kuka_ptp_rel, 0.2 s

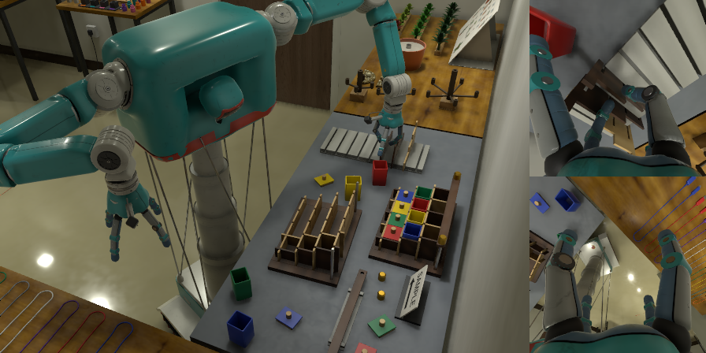R joints 34 86 -23 128 -85 98 26, 328 -384 330, -1 -1 -100, -91 -41 1, 126, tips 0 -73 123, 72 0 123, 0 72 123, -72 0 123. L joints 55 93 -107 103 -90 37 -136, 268 546 81, -5 -2 -100, -90 -43 5, 19, tips 0 16 123, 96 0 108, 0 -16 123, -92 0 112. Torso joints 531. Base. Camera 1079 -621 1045, -62 48 -62, 65 76 -5

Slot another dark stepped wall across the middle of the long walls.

L: PTP_REL {A1 -0.17, A2 -0.19, A3 -0.03, A4 -0.22, A5 0.02, A6 -0.20, A7 -0.06}
L: GRIP(18.5)
